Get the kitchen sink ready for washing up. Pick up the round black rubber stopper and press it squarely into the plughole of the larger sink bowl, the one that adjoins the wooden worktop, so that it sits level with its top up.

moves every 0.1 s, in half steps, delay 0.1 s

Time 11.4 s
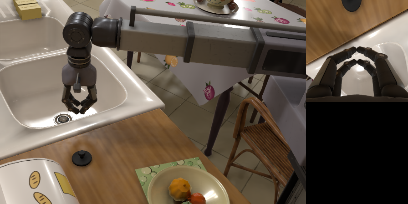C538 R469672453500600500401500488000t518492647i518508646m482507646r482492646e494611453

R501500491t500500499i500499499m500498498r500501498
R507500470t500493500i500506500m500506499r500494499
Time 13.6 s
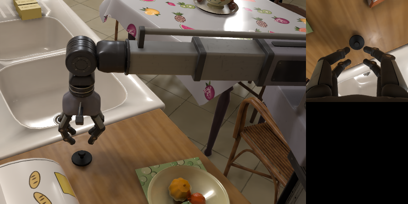C538 R475673424500600500401500488032t518476647i518524647m482524647r482476647e500611427

R500548500e500544500
R500550500e500548500
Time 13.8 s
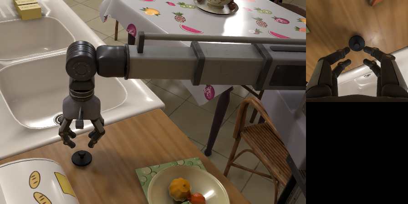C538 R475677424500600500401500488032t518476647i518524647m482524647r482476647e500614427

R500542500e498542501
R500524500e498524501
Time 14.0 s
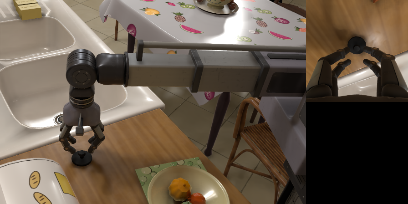C538 R475682424500600500401500488032t518476647i518524647m482524647r482476647e500619427

hold
hold
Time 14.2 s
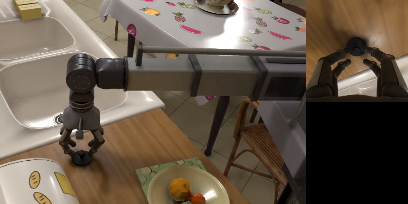C538 R475684424500600500401500488032t518476647i518524647m482524647r482476647e500623427

hold
hold
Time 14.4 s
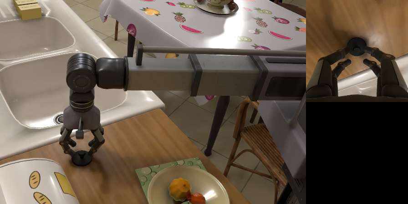C538 R475684424500600500401500488032t518476647i518524647m482524647r482476647e500623427

Rt500503500i500496500m500496500r500504500
Rt500505500i500494500m500494500r500505500
Rr500505500
Rt500505500i500494500m500494500r500505500
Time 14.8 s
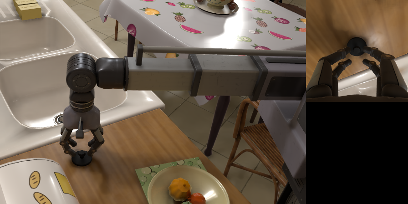C538 R475684424500600500401500488027t518479646i518521647m482521647r482478647e500622427

Rt500505500i500494500m500494500r500505500
Rt500505500i500494500m500494500r500505500
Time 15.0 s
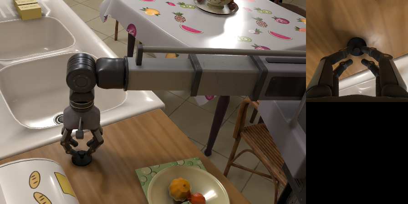C538 R475684424500600500401500488021t518481646i518518647m482518647r482481647e500622427

Rt501500500i500499500m500494500r500506500
Rt500499500i500499499m500494500r500506500
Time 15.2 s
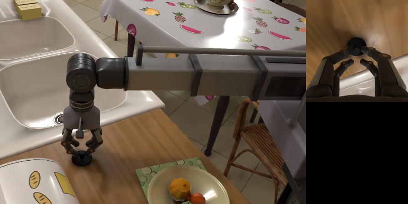C538 R475684424500600500401500488017t518484647i518516648m482514647r482484647e500622427

Rm500494500r500506500
Rm500494500r500506500
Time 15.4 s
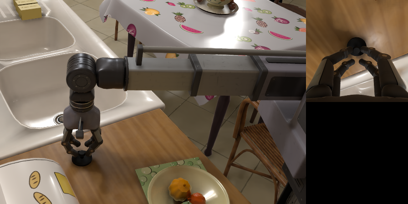C538 R475684424500600500401500488018t519483647i518516647m482511647r482487647e500622427

Rm500495500r500506500
Rt500502499i500497499m500498499r500502499
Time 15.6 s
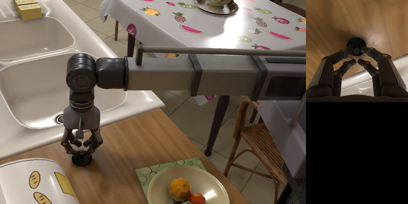C538 R475684424500600500401500488018t518482647i518516647m482508647r482491647e500622427

Rt500511496i500485494m500486493r500513493
Rt500515494i500478491m500480489r500519489
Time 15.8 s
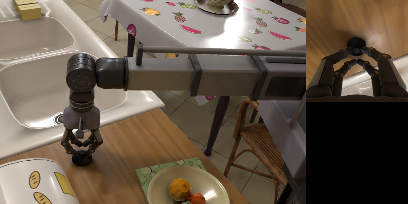C538 R475684424500600500401500488018t518483647i518516647m482507647r482493647e500622427

Rt500512496i500483493m500485492r500515492
Ri500483493m500484492r500515493
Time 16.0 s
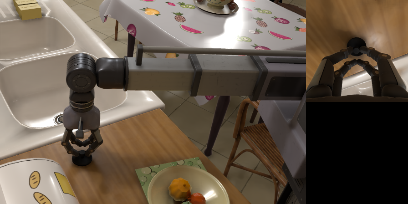C538 R475684424500600500401500488013t518485646i518514646m482505646r482494646e500622427

Rt500512495m500484491r500516492
Ri500482493m500483491
Rt500513495i500481492m500482491r500518491
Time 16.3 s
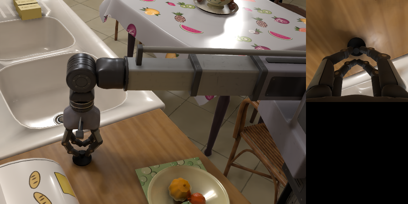C538 R475684424500600500401500488012t518485646i518513646m482505646r482494646e500622427

Rt500514494i500480491m500481490r500519490
R500488500m500480489e498488501
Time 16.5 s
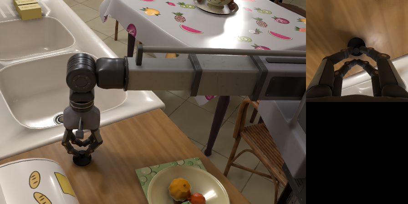C538 R475684424500600500401500488012t518485646i518513646m482505646r482494646e500622427

R500472500t500515494i500479490r500520489e498472501
R500456500m500479488r500521489e498460501
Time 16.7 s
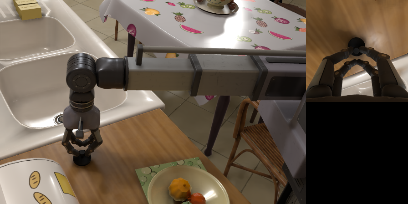C538 R475683424500600500401500488011t518486646i518512646m482504646r482494646e500622427

R500452500t500515493i500478489e498454501
R500456500t500515493i500477489m500478487r500522488e500456500
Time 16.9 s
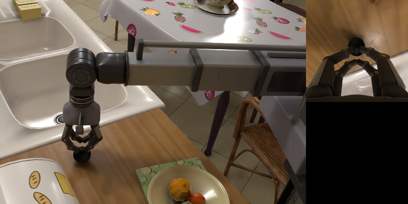C538 R475679424500600500401500488010t518486646i518512646m482504646r482494646e500618427

R500470500t500516493m500477487e500470500
Ri500475488m500476486r500524487
